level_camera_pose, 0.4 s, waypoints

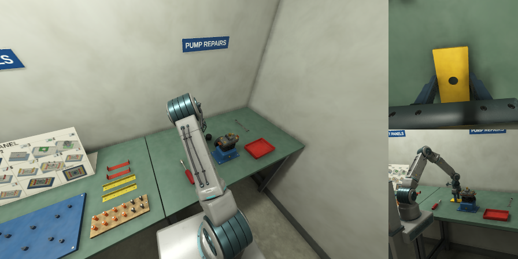R 27 708 614, 1 100 -1, -43 1 90, 57. Base. Head -20 41. Camera 725, 0 66 76, 100 0 0
R507677403501600499457501590057 B500500500 E500500

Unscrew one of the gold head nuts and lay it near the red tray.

R507676403501600499458501591076
